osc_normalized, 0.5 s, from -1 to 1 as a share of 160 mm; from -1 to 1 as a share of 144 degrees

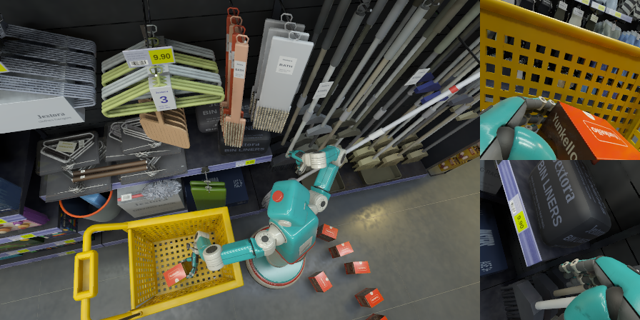R 279 -152 868, 0 0 -100, 100 0 0, 63, tips 10 -8 81, 14 69 82, 3 70 83, -8 70 80, -19 69 68. L 242 487 542, 11 94 -32, 99 -13 -5, 63, tips 10 6 81, 13 -71 81, 3 -70 82, -8 -69 80, -19 -67 69. Camera 81 389 1880, 31 -32 -90, -62 -79 7

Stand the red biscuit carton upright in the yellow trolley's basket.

[0.000, -0.003, -0.001, 0.000, 0.000, 0.000, -1.00, 0.000, 0.000, 0.000, 0.000, 0.000, 0.000, 0.000, 0.000, 0.000, 0.000, 0.000, 0.000, 0.000, 0.000, 0.000, -0.023, -0.181, -0.098, -0.012, 0.000, 0.005, -0.62, 0.000, 0.000, 0.000, 0.005, 0.007, 0.003, 0.000, 0.000, 0.000, 0.000, 0.000, 0.000, 0.000, 0.000, 0.000]
